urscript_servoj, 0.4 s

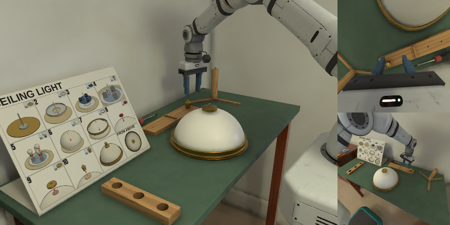R joints 20 54 68 0 58 -6, 700 -226 122, 0 0 -100, 24 97 0, 48. Torso joints 516. Base. Camera -10 744 497, 61 -70 -37, -76 -65 -1
servoj([0.3412, 0.9419, 1.1917, 0.0053, 1.0076, -0.1026])
rq_move(144)
set_torso([0.516])
set_base([0.000, 0.000, 0.0000])

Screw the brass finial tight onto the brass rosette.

servoj([0.3697, 1.2026, 0.7458, -0.0015, 1.1864, -0.3545])
set_base([0.000, 0.000, 0.0001])
